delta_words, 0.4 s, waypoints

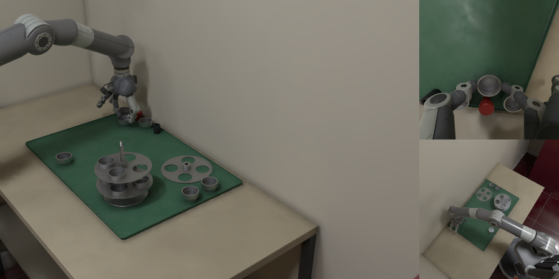R -330 954 1882, -1 100 1, -72 -2 70, 50, tips 0 -38 176, 30 125 157, 0 36 179, -30 124 157. Base. Camera 999, 0 49 87, 100 0 0

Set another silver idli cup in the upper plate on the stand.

R right 9 up 41 near 56 close 18t500516496i500488509m500475493r500488509
